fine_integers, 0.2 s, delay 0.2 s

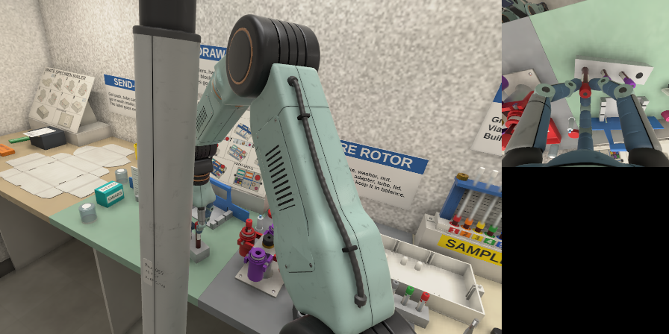R 288 426 962, 0 0 -100, 66 75 0, 13, tips 0 -15 146, 13 7 146, -12 7 146. Base. Camera -225 36 1474, 81 38 -44, 46 -88 8
28782,42569,96172,-11071,-29393,-62,1268,0,-1465,14631,1250,729,14637,-1190,718,14645,0,0,0

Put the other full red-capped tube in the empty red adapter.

28800,42343,104015,-11083,-29428,54,17,0,-476,14125,51,62,13946,12,11,13982,0,12,0
